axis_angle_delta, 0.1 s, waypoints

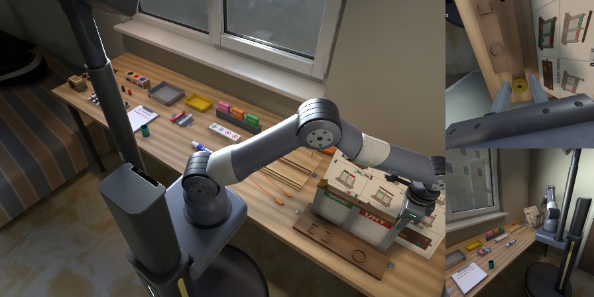R 356 -521 977, 1 1 -100, 99 10 1, 34. Base. Camera -342 -417 1792, 54 45 -71, 61 -79 -4

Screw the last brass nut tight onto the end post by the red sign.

position: 0.1 0.0 0.0; rotation: 0.00 0.00 1.00 40.8
base: 0.1 0.0 0.0
